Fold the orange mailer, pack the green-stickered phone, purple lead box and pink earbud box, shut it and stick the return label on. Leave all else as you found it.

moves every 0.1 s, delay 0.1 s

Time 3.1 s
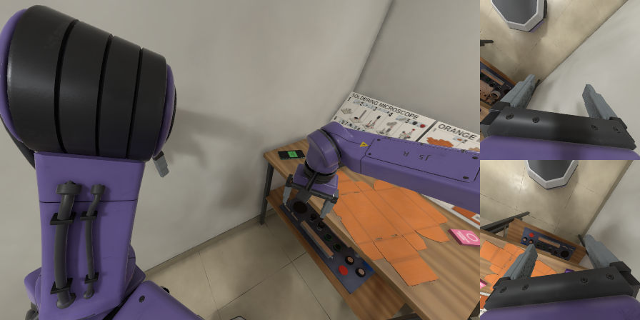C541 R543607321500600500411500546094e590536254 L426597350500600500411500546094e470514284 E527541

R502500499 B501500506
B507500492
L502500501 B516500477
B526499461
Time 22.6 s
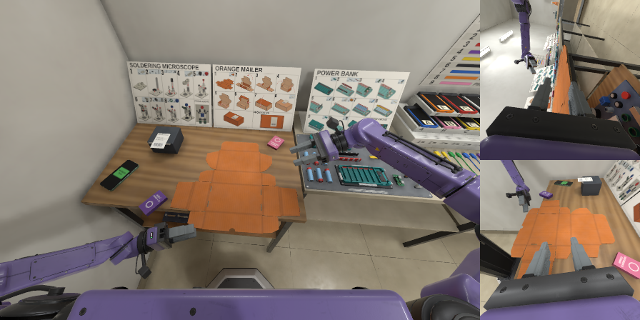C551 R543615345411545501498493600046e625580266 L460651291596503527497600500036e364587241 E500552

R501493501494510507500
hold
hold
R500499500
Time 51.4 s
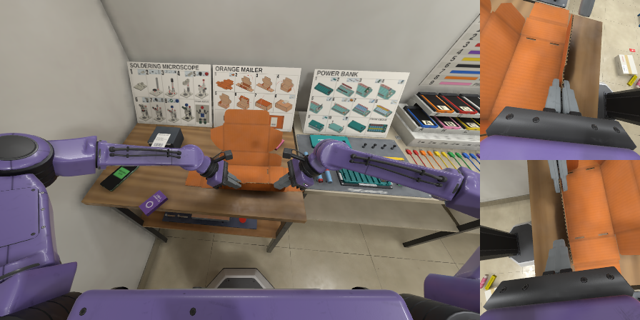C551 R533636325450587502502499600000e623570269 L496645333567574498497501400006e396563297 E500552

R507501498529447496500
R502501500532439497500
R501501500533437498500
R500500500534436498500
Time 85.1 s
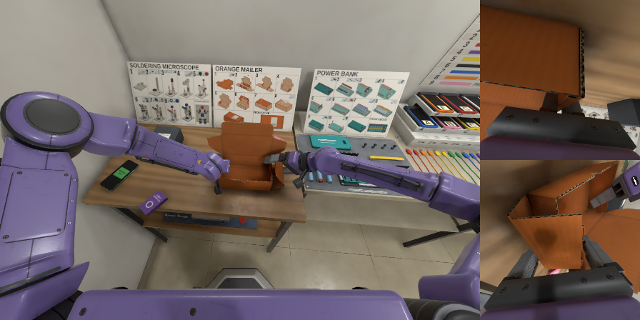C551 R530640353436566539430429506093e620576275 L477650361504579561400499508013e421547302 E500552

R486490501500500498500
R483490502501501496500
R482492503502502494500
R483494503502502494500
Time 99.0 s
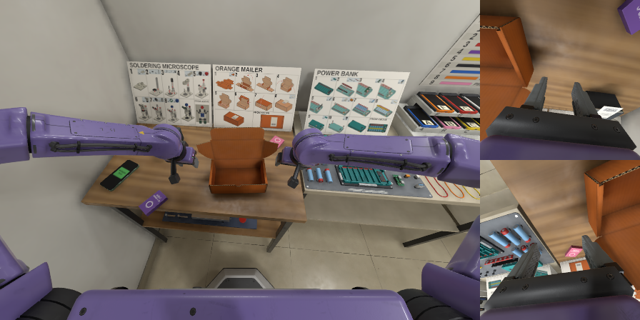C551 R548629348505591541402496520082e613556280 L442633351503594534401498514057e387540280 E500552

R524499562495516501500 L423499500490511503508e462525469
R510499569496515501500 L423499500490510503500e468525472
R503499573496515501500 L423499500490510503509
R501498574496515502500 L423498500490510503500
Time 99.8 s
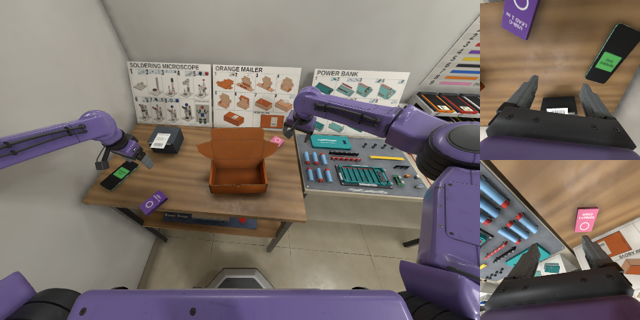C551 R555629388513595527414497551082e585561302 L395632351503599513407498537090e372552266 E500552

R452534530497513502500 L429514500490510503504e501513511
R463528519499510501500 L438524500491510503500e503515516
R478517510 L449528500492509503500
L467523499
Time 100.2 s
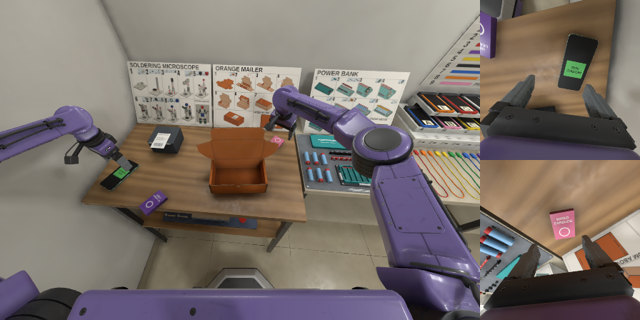C551 R543638397515597521421498562082e565571308 L374636351501600503412500547094e374557270 E500552

R498502501 L482513498
R500501499500500500500
hold
R499500500
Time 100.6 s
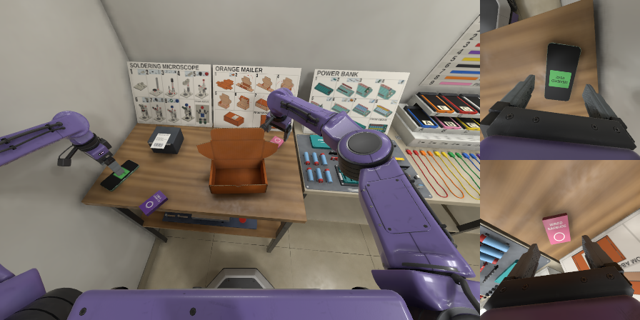C551 R541639398515596522422498563082e563571309 L368641351500600500414500550094e374558272 E500552

hold
hold
hold
hold
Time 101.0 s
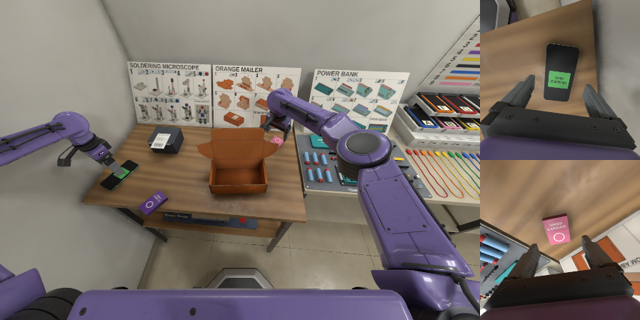C551 R541639398515596522422498563082e563571309 L368641351500600500414500550094e374558272 E500552

hold
L500519502500498500500
L499536503500496500500
L499543503500495500500
L499537502
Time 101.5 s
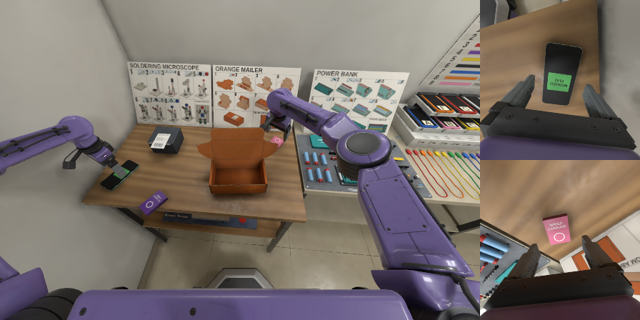C551 R541639398515596522422498563082e563571309 L367649352500600499412500548094e375561276 E500552

L500523501
L500511500500500500500
hold
L500501500500500500464
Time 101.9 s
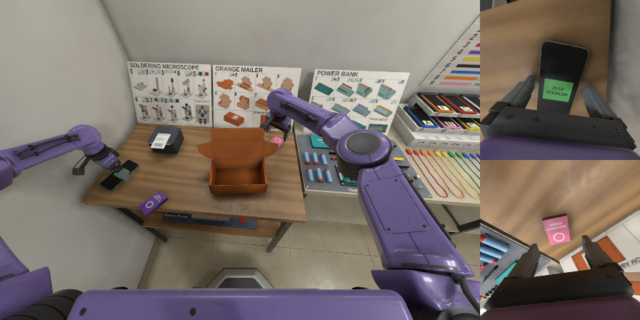C551 R541639398515596522422498563082e563571309 L367655352500600499412500547094e376563278 E500552

hold
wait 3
L500499500
L500495500
L500480500
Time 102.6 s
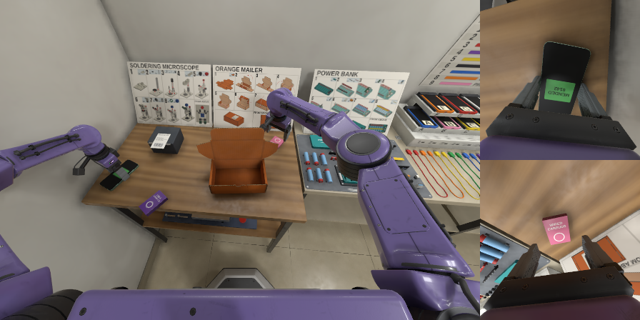C551 R541639398515596522422498563082e563571309 L367655352500600499411500546071e376563277 E500552

L500461500e495488487
L501443500e494483484
L501435499
L501447500
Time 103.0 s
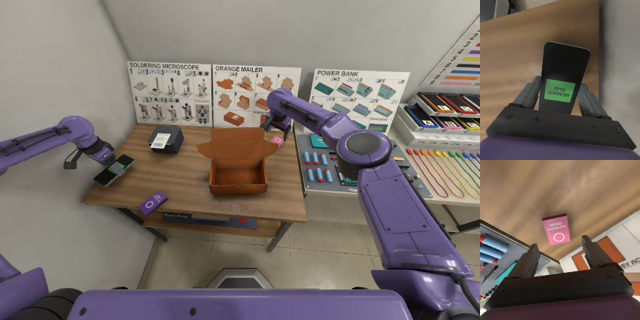C551 R541639398515596522422498563082e563571309 L367641352500600500411500546071e375558273 E500552

L500466500
hold
hold
hold
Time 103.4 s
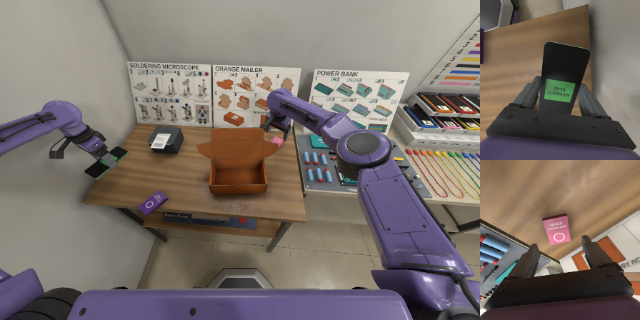C551 R541640398515596522422498563082e563571308 L367633352500600499411500546071e374556272 E500552

hold
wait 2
L523498498500506500500
L546497496500511500500
L566496495500515500500e502491498
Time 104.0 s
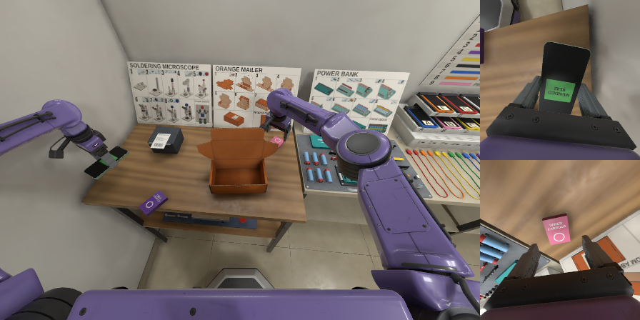C551 R541639398515596522422498563082e563571308 L370632352500600499413500548071e375555271 E500552

L574494494500517500500
L576495494500518499500
L575495494500518499500
L575496494500518499500
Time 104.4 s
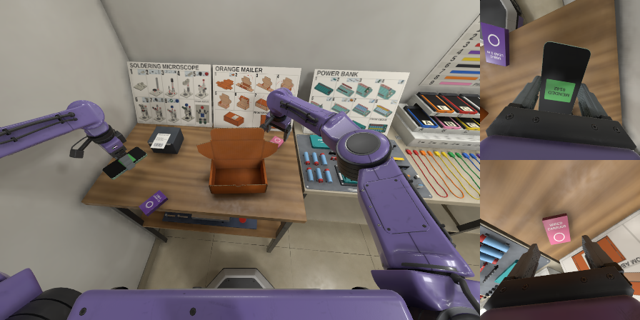C551 R541639398515596522422498563082e563572309 L392631350499600500423500563071e376551272 E500552

L575495494500518500500e517487517
L576495494500518500500e520488520
L576495493500518499500e522489521
L574496489499517499500e523489520
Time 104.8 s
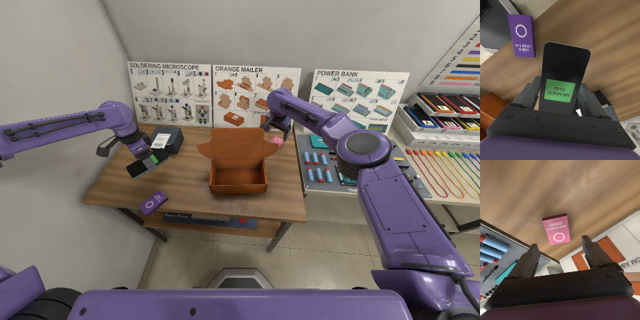C551 R541639398515596522422498563082e563572309 L415630349499600500436500577071e382547278 E500552

L572497483500517499500
L569498475500518499500
L567499470500518499500
L568501477500518500500e528491520
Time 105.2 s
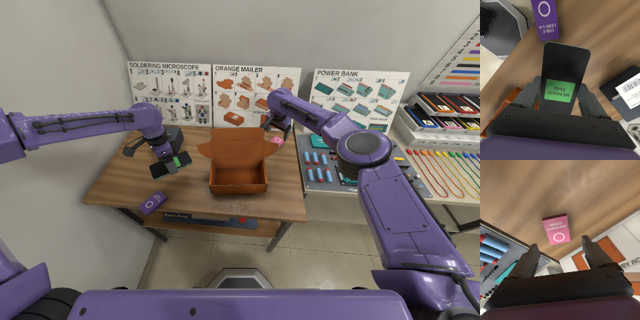C551 R541639398515596522422498563082e563571308 L438629343500600500452500588071e390542283 E500552

L570503488500518500500e537496528
L573506499499518500500e545501534
L575507504499518499500e550504534
L575507506500517499500e553507532
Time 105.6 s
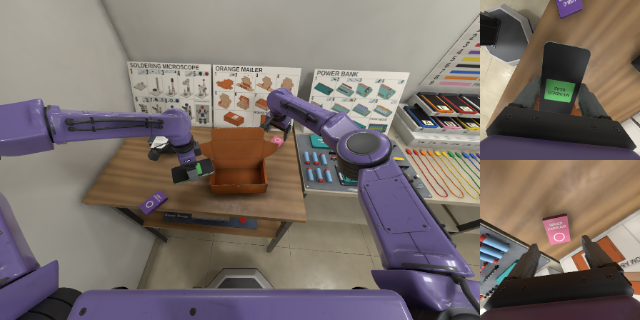C551 R541639398515596522422498563082e563571309 L459630339499600499470500595071e403542293 E500552

L576506506500517499500e555509529
L575506506501517499500e557512526
L573505506501517499500e556514522
L557505505501513499500
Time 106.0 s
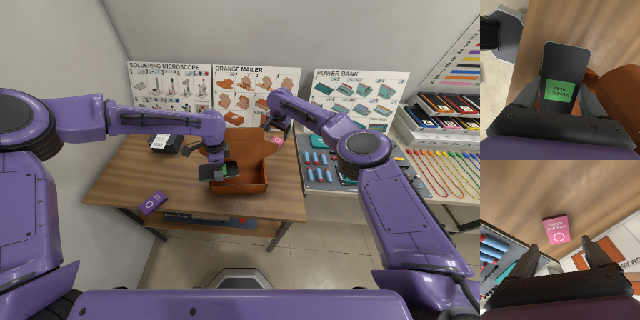C551 R541639398515596522422498563082e563571309 L483632341499600499488501599071e420545301 E500552

L537503503500509499500
L518501502
hold
hold
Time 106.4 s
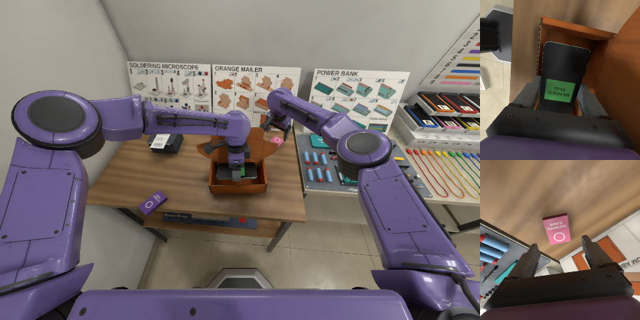C551 R541639398515596522422498563082e563571308 L494633342499600499498501600071e427547303 E500552

hold
hold
L501517506
L501535511
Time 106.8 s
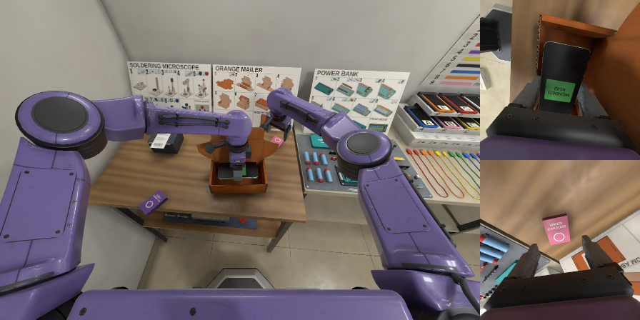C551 R541639398515596522422498563082e563571309 L495633342500600499498501600071e428548304 E500552

L501551512
L501553511e510533511
L501544506
L500530503
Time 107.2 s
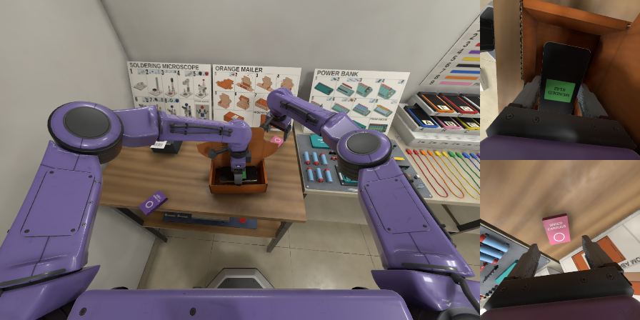C551 R541639398515596522422498563082e563571308 L495648345499600498498502600071e432557307 E500552

L500516500
L500507500501500500510
L500498500501500500509
L500490500
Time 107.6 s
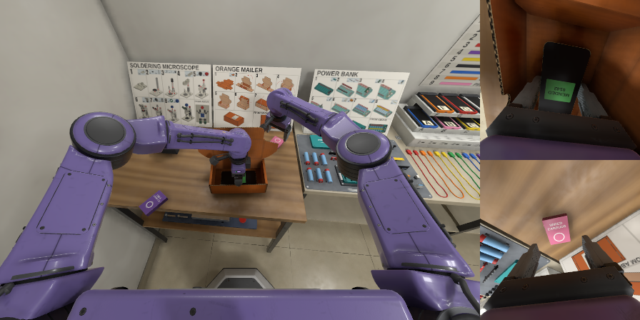C551 R541639398515596522422498563082e563572309 L495654346500600499498501600081e432560308 E500552

L499473499
L499456496
L495445490500499500500e484468489
L489444485500497500500
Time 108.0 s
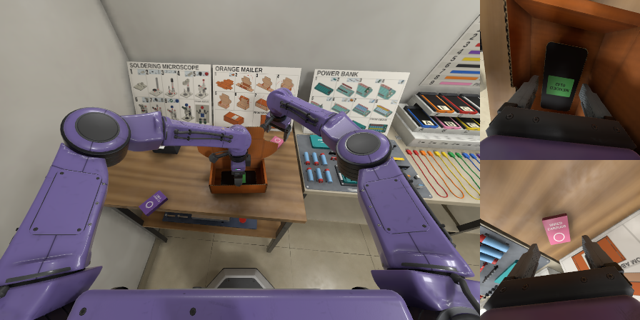C551 R541640398515596522422498563082e563572308 L495646345500600500498500600080e430553306 E500552

L470459481499492500500
L451476479499486500500
L436490479499482500500e444479475
L430496478499480500500e442484472
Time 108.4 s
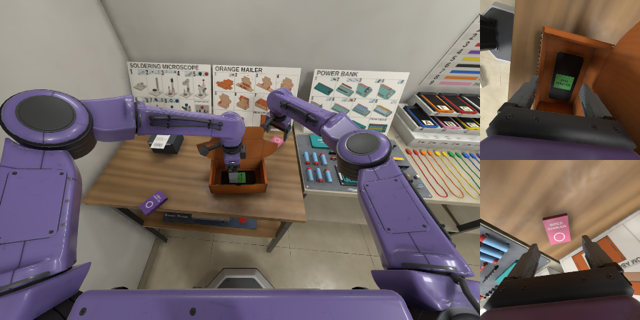C551 R541639398515596522422498563082e563572309 L486633340500600500489500599080e417543300 E500552

L427498478499479500500e441488468
L427498477499479501500e443491464
L427499477499479501500e444495461
L427499477499479501500e446499457
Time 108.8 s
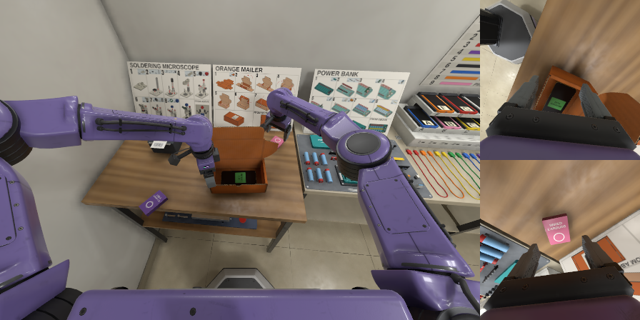C551 R541639398515596522422498563082e563571309 L463632334500600500467500595080e399540289 E500552

L427499478499479501500e447503454
L427499478499479501500e449508450
L427499478499479501500e450513446
L429502478499479500500e453520444
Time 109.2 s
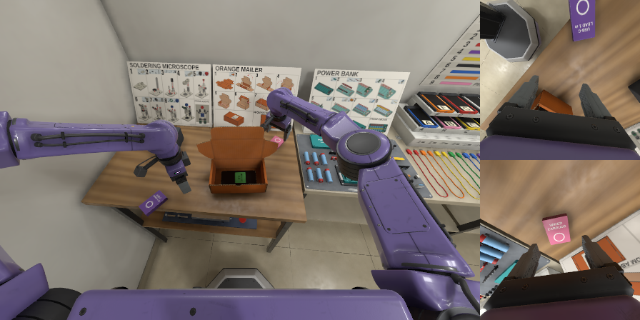C551 R541639398515596522422498563082e563571309 L444631328500600500450500586080e386540278 E500552

L433514479499479500500e459528450
L440527480499479501497e466533458
L454531484499483501500
L469526489500488501500
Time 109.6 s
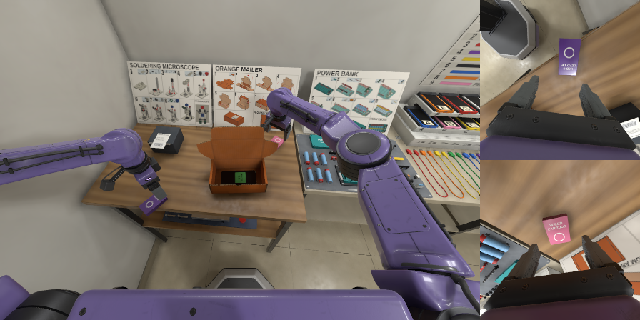C551 R541639398515596522422498563082e563571309 L420635322501600500430501571077e370551260 E500552

L483516494500493501500
hold
hold
hold
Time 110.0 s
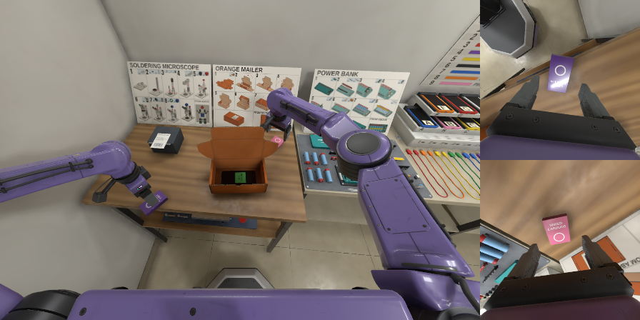C551 R541639398515596522422498563082e563571309 L414641319500600500424500565077e368554257 E500552

hold
hold
hold
L499516499
L499531499
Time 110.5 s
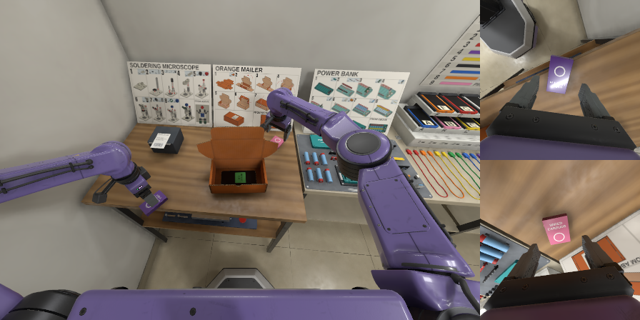C551 R541639398515596522422498563082e563571309 L414641319500600500424500565077e368554257 E500552

L499539499
L499536500
L500525500
L500515500
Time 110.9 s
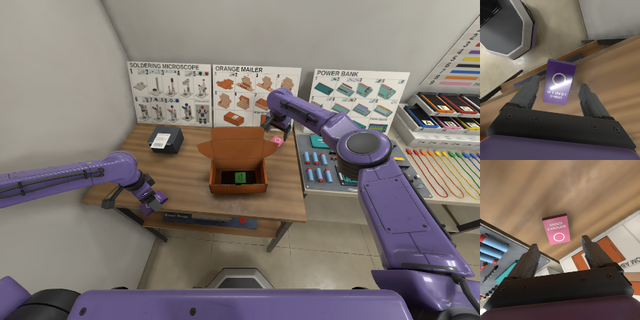C551 R541639398515596522422498563082e563571308 L414653319500600499424500565077e370555262 E500552

L500507500
hold
hold
L500500500500499500460
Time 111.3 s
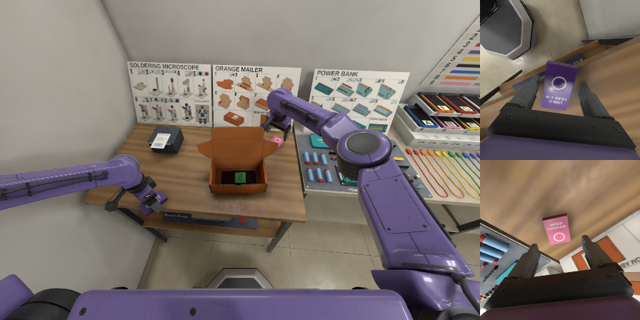C551 R541639398515596522422498563082e563571309 L414655319500600499424500565077e370556263 E500552

L500500500500499500460e499503499
L500500499500500500473
L500500500500500500500
L500498500
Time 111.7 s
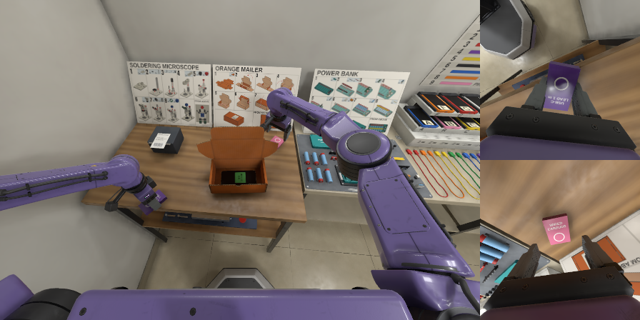C551 R541639398515596522422498563082e563571309 L414654319500600499423500564048e370556263 E500552

L500487500
L500473500
L501455500e495493480
L501442499e495492477
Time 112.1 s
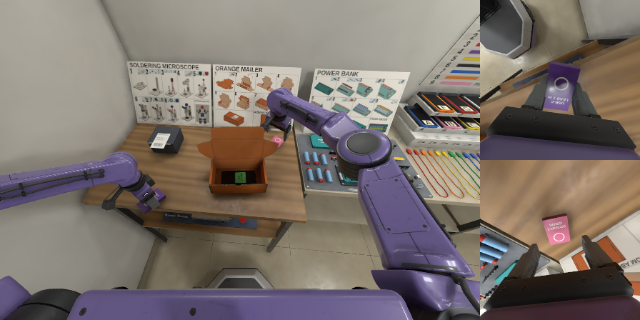C551 R541639398515596522422498563082e563571308 L414648319500600500423500564048e369555259 E500552

L501445499
L500456500
L500474500
L500487500
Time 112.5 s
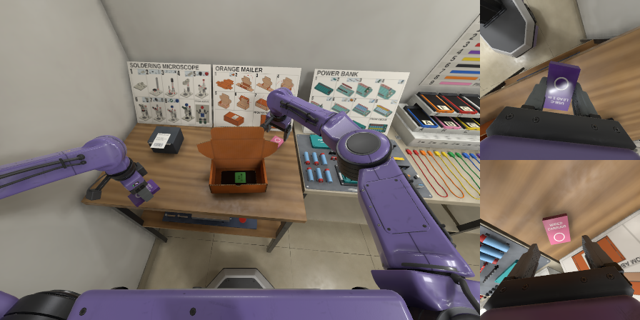C551 R541639398515596522422498563082e563571309 L414633319500600500423500564048e368553254 E500552

hold
hold
hold
L521499508500494500500
L542498516500487500500
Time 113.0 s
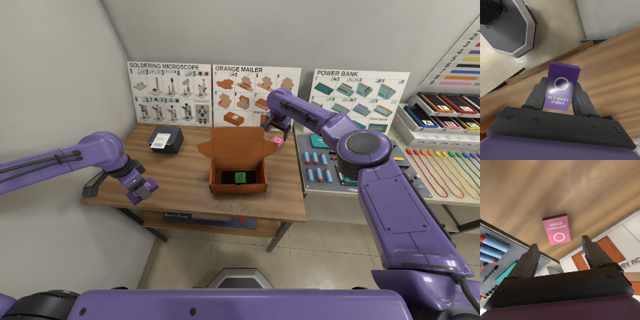C551 R541639398515596522422498563082e563571309 L414632319500600499423500564048e369551255 E500552

L562499522500482500500e543457557
L571499525500480500500e550464560
L574499525501480499500e554472557
L574499525501479499500e558477553
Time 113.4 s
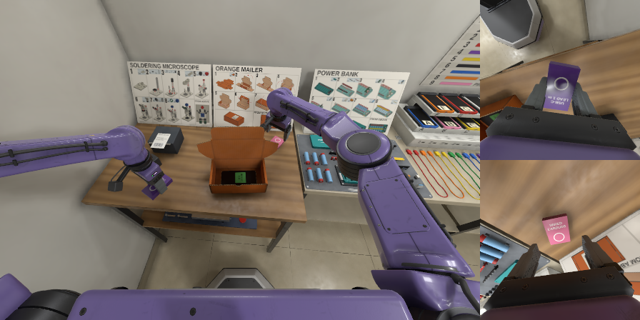C551 R541639398515596522422498563082e563571308 L431632326498600499413499549048e383538273 E500552

L574499524501479498500e561482548
L574500524501479499500e563488543
L575500525501479499500e564493539
L574500525501479499500
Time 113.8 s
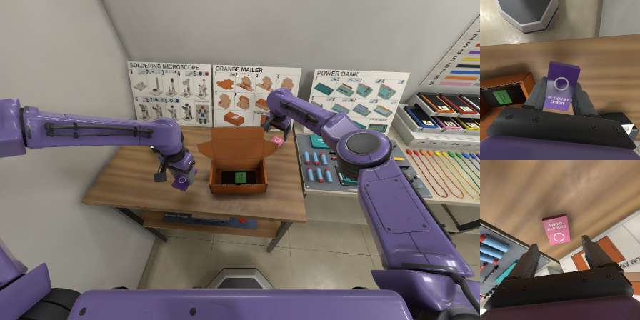C551 R541639398515596522422498563082e563571309 L453632334499600499404499528048e403533287 E500552

L574499525501479499500
L571499524501480499500
L558499519500483499500e550506518
L541499513501488499500
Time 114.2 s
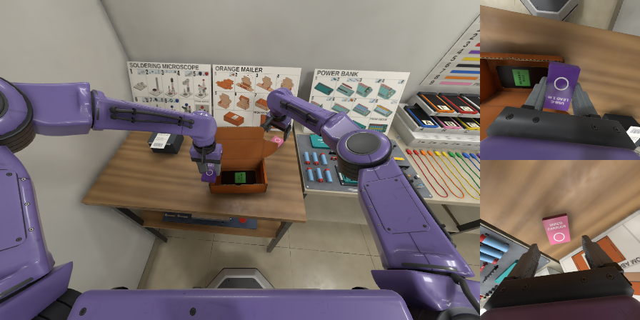C551 R541639398515596522422498563082e563571309 L475631341499600499400499507048e423534296 E500552

L523499507
hold
L503499501500499499500
hold
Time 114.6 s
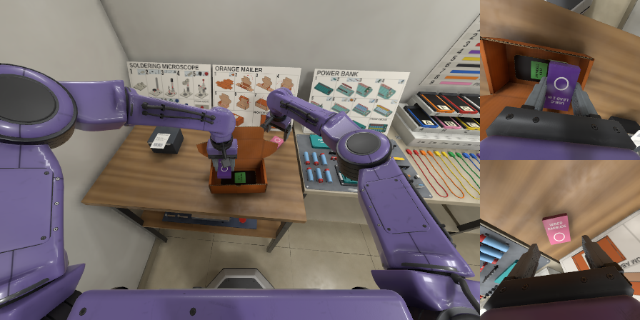C551 R541639398515596522422498563082e563571309 L483631344499600500400499499048e427535297 E500552

hold
hold
R500519501499500499500 L500517507
R500535502499499499500 L499535512
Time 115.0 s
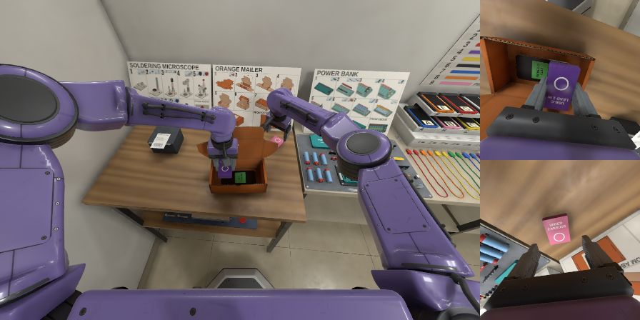C551 R541639398515596522422498563082e562572309 L483631344500600499400500498048e428535297 E500552

R499544502 L499551514e511532519
R500539503499499499500 L500554512e511533518
R500527501 L500545507e508526513
R500515499 L500531502e506517508
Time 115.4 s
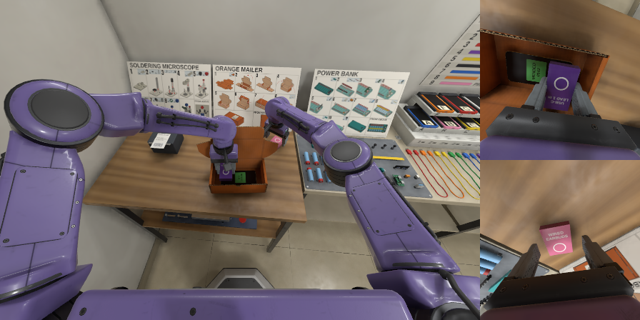C551 R541652398516597520422500562082e556581308 L483646347500600499400500498048e431545302 E500552

L500517500e503510504
L500508499
hold
R500500501500500500460
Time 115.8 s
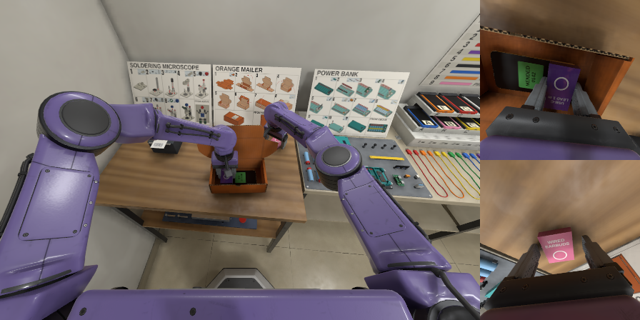C551 R541654398516597520422500562082e555582309 L483651348500600499400500498048e432547304 E500552

R500500501500500500460
R500500500500500500473
hold
R500498500 L500500500500500500510
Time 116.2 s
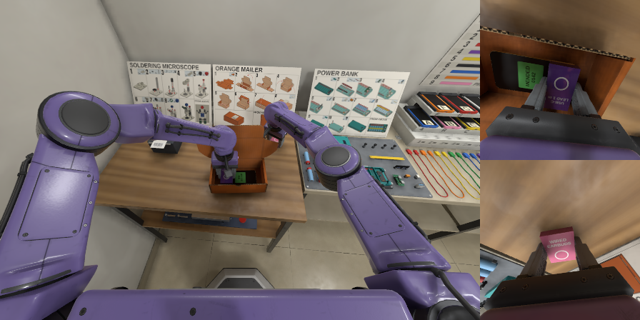C551 R541654398516597520422500562053e555582308 L483651348500600499400500498048e432547304 E500552

R500487500 L500496500
R500472500 L500490500
R500452500 L500472499
R500441499e516467500 L499456496
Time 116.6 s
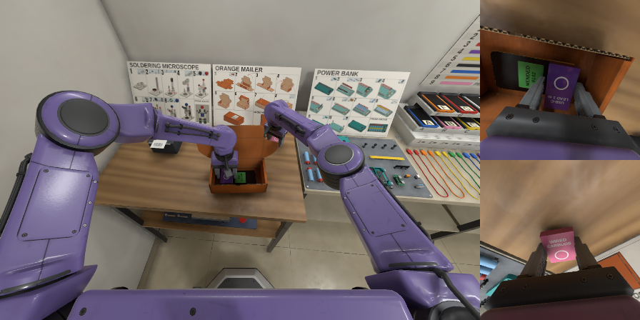C551 R541649398516596521422500562053e558577309 L483650348500600499400500498058e431545303 E500552

R500444499e512472499 L496443490
R500457499 L490441484
R500475499 L474449479e466467473
L456460476499501501491e455472470
